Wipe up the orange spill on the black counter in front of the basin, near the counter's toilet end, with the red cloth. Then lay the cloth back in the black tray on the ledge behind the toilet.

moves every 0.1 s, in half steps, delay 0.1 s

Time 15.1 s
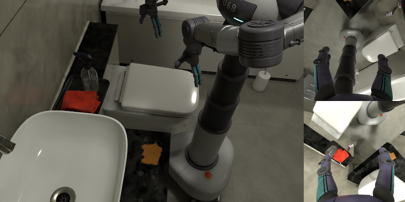C551 R506646455500600500563500423083t500450596i508549597m492549597e511547454 L536653404500600500436500577083t500550596i508451597m492451597e561586360

hold
R493502499499502502500 L505500494
R481504497499506504500 L512500486
R462508492497514510500t500503501i500498501m500498501 L523498475
R442514488494522516500t500508503i500494502m500494502 L534498463
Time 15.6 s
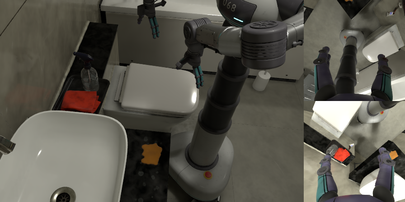C551 R503647454498600499561501421083t500450596i508549597m492549597e510548455 L538653402500600500436500577083t500550596i508451597m492451597e562586359

R428518486493526518500t500501500i500499500m500499500 L541500451
R419520484493528520500t500506502i500495502m500495502 L549500442
R418520483492530522500t500497498i500502499m500502499 L554500439
R418520483492530522500t500502500i500498500m500498500 L554500439
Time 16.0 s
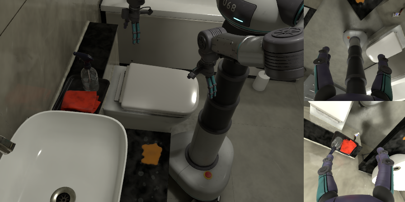C551 R487651451483599497543504410079t500455598i508545598m492545598e506553453 L547653391500600500436500577083t500550596i508451597m492451597e570583350

R416522484492530522500t500510502i500492502m500492502 L554500439
R416522484492530522500t500499499i500500499m500500499 L554500439
R416520484492528522500t500502500i500499500m500499500 L554498439
R418520483492528522500t500508501i500495501m500495501 L554498439
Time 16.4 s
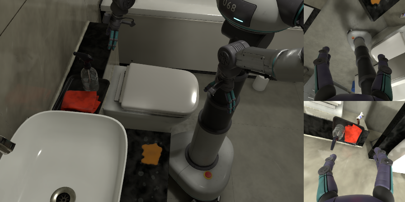C551 R468655448467594497522504402072t500458598i508542599m492542599e502561449 L559653377500600500436500577083t500550596i508451597m492451597e585581340

R420520483493528520500t500497498i500502498m500502498 L549500445e586502478
R429518485495526519500t500503500i500498500m500498500 L543500452
R445514490494520516500t500493498i500504498m500504498 L532500465
R464508493497512510500 L521500478
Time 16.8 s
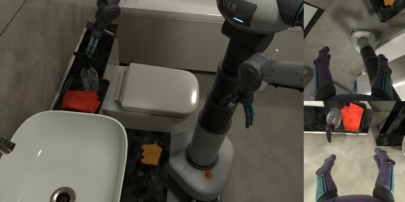C551 R452660445453588501501501400070t500460597i508541598m492541598e499572444 L569653366500600500436500577083t500550596i508451597m492451597e603581335

R480504496498506506500i500503499m500503499 L512500489
Rt500498499
hold
hold
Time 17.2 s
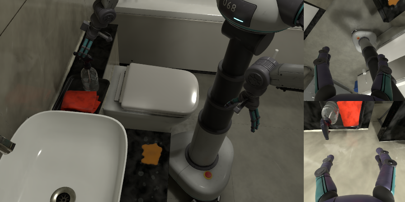C551 R448660444450586501497500400077t500455596i508544597m492544597e498576442 L571653363500600500436500577083t500550596i508451597m492451597e609581335

hold
hold
R500502500 L500502500
R500508500e500508500 L500508500e500510500
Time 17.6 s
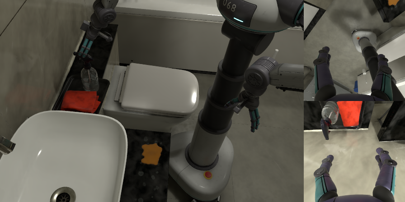C551 R448660444450586501497500400078t500455596i508544597m492544597e498576442 L571653363500600500436500577083t500550596i508451597m492451597e609581335

R502518501e500518500 L500518500e500520500
R502528501e500528500 L500526500e502528501
R500534500e500536500 L500534500e500536500
R500542500e500542500 L502544501e497542500
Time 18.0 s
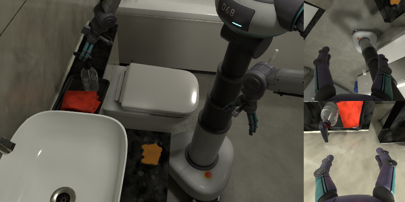C551 R448665444450586501497500400078t500455596i508544597m492544597e498579442 L571658363500600500436500577083t500550596i508451597m492451597e608585335

R500550500e498550499 L500552500e496546499
R500550500e498548499 L500548500e497546500
R500542500e500542500 L500540500e500542500
R502538501e500540500 L502538501e500540500
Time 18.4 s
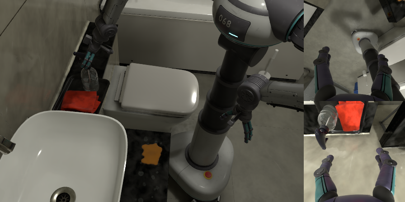C551 R448675444450586501497500400078t500455596i508544597m492544597e498590442 L571667363500600500436500577083t500550596i508451597m492451597e608594335

R502536501e500536500 L502538501e500538500
R500536500e500536500 L500536500e500536500
R500536500e500536500 L500536500e500536500
R500536500e500536500 L500536500e500536500
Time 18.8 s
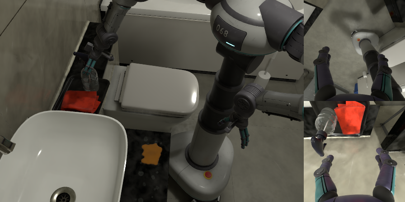C551 R448684444450586501497500400078t500455596i508544597m492544597e498598442 L571676363500600500436500577083t500550596i508451597m492451597e608603335

R500536500e500536500 L500536500e500536500
R500536500e500538500 L500536500e500538500
R500536500e500538500 L500536500e500538500
R502536501e500538500 L502538501e500538500
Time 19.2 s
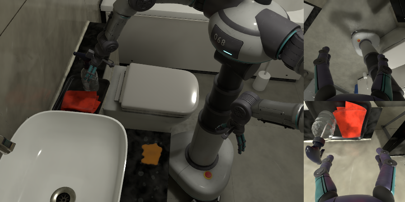C551 R448691444450586501497500400078t500455596i508544597m492544597e498606442 L571684363500600500436500577083t500550596i508451597m492451597e608611335

R502538501e500538500 L502538501e500538500
R500536500e500538500 L500536500e500538500
R500536500e500536500 L500536500e500538500
R500536500e500536500 L500536500e500536500
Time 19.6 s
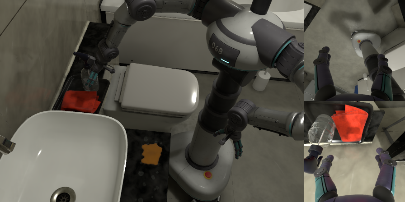C551 R448700444450586501497500400078t500455596i508544597m492544597e498614442 L571693363500600500436500577083t500550596i508451597m492451597e608619335

R500536500e500536500 L500534500e500536500
R500534500e500534500 L500534500e500534500
R500532500e500534500 L500534500e500534500
R500534500e502536501 L500534500e500536500
